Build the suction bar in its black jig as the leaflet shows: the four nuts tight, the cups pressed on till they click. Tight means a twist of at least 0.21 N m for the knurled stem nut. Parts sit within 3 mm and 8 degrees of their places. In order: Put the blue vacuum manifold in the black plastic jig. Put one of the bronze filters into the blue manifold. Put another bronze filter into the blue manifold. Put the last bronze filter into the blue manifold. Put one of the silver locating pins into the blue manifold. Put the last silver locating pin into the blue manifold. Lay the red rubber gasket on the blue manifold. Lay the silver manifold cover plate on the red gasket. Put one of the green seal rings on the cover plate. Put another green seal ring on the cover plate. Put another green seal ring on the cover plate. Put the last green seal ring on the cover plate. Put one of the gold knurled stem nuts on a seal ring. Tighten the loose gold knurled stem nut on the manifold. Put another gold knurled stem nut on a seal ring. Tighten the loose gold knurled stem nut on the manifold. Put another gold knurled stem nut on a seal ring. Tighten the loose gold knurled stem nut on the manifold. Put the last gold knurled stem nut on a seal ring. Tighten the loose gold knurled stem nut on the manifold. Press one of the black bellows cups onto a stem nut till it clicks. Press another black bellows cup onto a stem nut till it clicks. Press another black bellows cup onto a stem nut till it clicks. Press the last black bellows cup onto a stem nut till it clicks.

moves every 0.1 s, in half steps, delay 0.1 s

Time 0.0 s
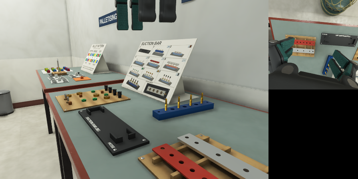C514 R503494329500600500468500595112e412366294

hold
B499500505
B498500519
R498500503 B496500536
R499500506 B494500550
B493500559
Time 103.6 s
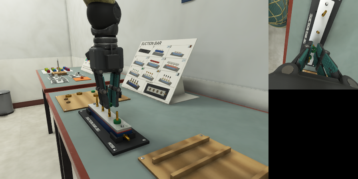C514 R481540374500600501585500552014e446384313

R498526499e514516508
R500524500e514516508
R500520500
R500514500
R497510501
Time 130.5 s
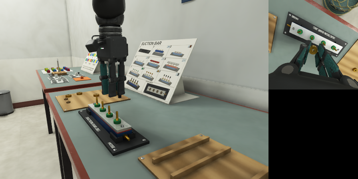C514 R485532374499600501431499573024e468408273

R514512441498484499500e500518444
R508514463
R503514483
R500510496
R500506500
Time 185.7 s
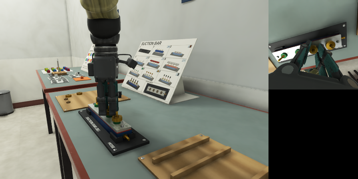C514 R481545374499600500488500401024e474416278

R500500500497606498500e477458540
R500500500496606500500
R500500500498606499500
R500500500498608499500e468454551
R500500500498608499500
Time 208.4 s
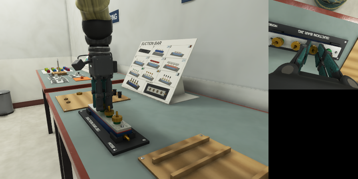C514 R474545385500600500464500593024e468406297

R497498501498608499500e456454555
R497498501498608499500
R497498501497606498500e450456565
R497498501497608498500
R497498501498608499500e446464568
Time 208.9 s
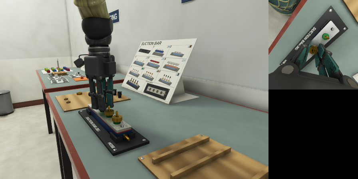C514 R474545385500600500562500579024e456394312

R497498501498594499510
R500498500498556499500
R500498500498508499500
R500500500500450500500e526514469
R500500500499408502500
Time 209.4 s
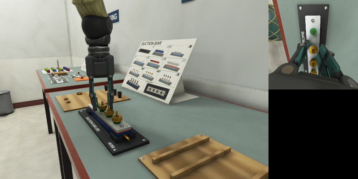C514 R474544385500600499597500526034e446388324

R501500498499394502500e555536435
R499500502500394500500
R499500502502394501500e551544437
R498500499499394502500e552550436
R501500498499394502500
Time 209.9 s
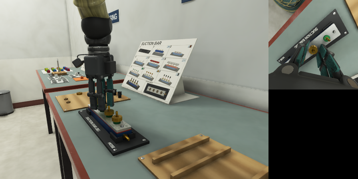C514 R474544386500600499534501594034e460397308

R500500500501394503500e540546452
R499500502502394501500e537546452
R500500500502394501500e533546459
R500500500500394500500e529544463
R499500502500394500500
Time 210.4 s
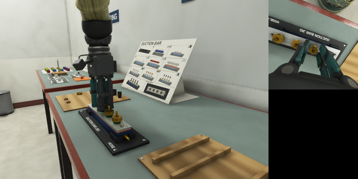C514 R474544385500600499429500570034e472412292

R497500501500394500500e522540471
R498500499499394502500
R500500500501396503500e519536476
R499500502502398501500e519536476
R497500501500398500500
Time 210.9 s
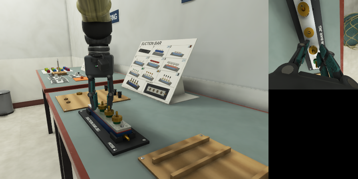C514 R474544385500600499401499486034e477421286

R500500500500398500500e513530482
R499500502502398501500
R500502500501400503500e512528484
R500500500499400502500
R499500502500398500500e510526487
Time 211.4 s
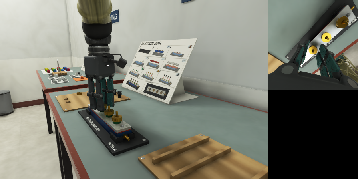C514 R474545385499600499465499406034e481430281

R500498500502398501500
R498500499502398501500e508524486
R498500499500398500500
R499500502500398500500e508522491
R499500502500400500500
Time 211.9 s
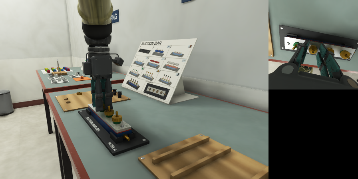C514 R474544385500600499559499419034e483436278

R500500500501400503500e507520492
R500498500499420502465
R500500500500456500500
R497500501500484500500
hold
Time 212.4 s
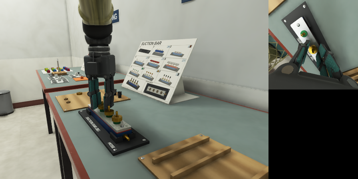C514 R474545385500600499597500475025e484439277

hold
hold
hold
R500500500500544500500e499500502
R500500500500588500500
R500500500501602498500e494484506
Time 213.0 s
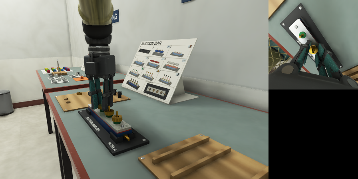C514 R474545385500600499588500453024e484439277

R500500500499602497500
R500500500498602499500e494480510
R500500500498604499500
R500500500498602499500e493478512
R500500500498602499500
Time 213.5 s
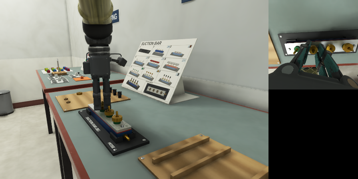C514 R474545386499600500500500400024e482432279

R498500499498602499500e490476513
R498500499498602499500e490476513
R498500499497604498500e490474517
R498500499497602498500
R498500499498602499500e486470520
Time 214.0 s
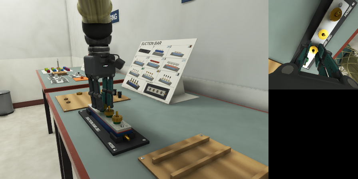C514 R474545386500600499416500445024e479425283

R498498499498602499500
R498498499498602499500e485468521
R498498499498602499500
R498498499498604499500e482464527
R498498499498606499500
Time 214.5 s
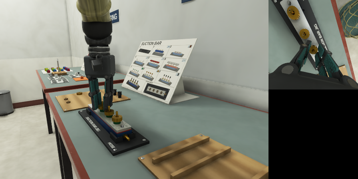C514 R474545385500600500405500530024e475418288

R498498499498606499500e473458533
R498498499498606499500e472458535
R498498499498608499500e469456540
R498498499498608499500
R498498499498608499500e461452551
